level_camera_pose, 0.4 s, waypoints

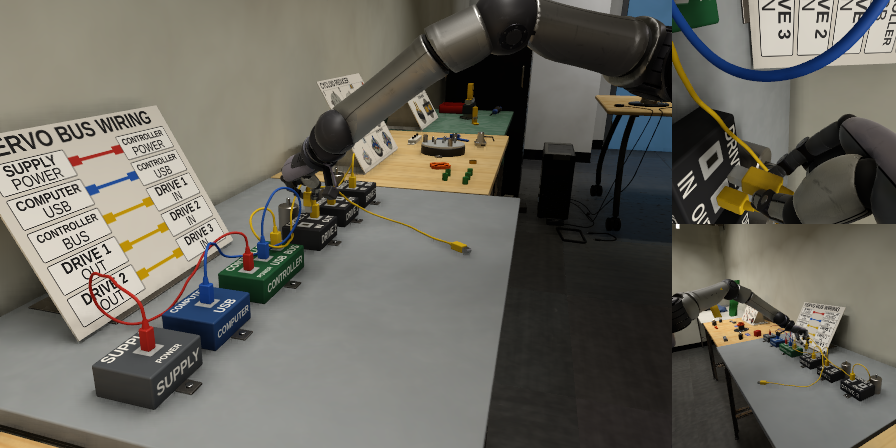R -56 283 1045, 22 74 63, -95 1 32, 4, tips 14 28 104, 14 50 105, 5 38 53, -8 36 47. Base. Camera 1209, 0 31 95, 100 0 0
R486571511522574563405501532004t500500500i500500500m500500500r500500500 B500500500

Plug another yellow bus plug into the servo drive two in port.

R485572512522573565405500532000t501509497i501491497m500500501r500499501
